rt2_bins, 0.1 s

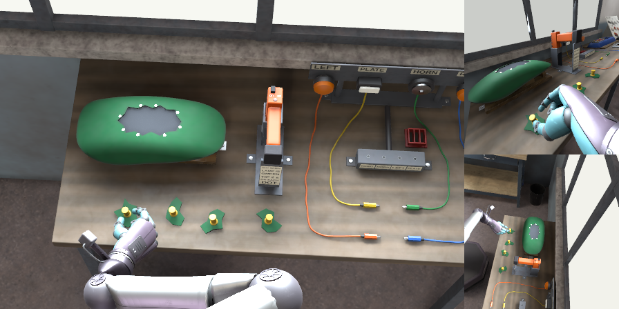R 485 64 48, 63 37 -68, 59 -80 11, 11, tips 15 28 124, 15 65 125, 6 44 75, -10 40 66, -21 39 59. Camera -94 -200 1649, 42 3 -90, 9 -100 1

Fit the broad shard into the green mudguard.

0 130 129 124 128 128 128 226 128 128 128 128 128 128 128 128 128 128 128 128 128 128 128
